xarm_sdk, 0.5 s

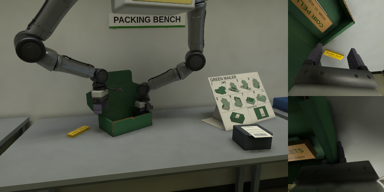R 260 -68 831, 0 0 -100, 20 -98 0, 9. L 216 195 937, 0 0 -100, -80 60 0, 72. Base. Camera -803 417 1245, 88 -40 -24, -42 -91 -3
right.set_servo_cartesian([259.7, -67.6, 831.3, -179.8, 0.0, 11.3])
right.set_gripper_position(85)
left.set_servo_cartesian([215.6, 194.8, 936.8, 180.0, 0.0, -127.2])
left.set_gripper_position(653)
base.move(0.0, 0.0, 0.0)

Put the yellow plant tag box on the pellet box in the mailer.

right.set_servo_cartesian([259.6, -67.6, 831.2, -179.8, 0.0, 11.3])
right.set_gripper_position(77)
left.set_servo_cartesian([245.1, 296.7, 930.9, 179.9, -0.1, -177.0])
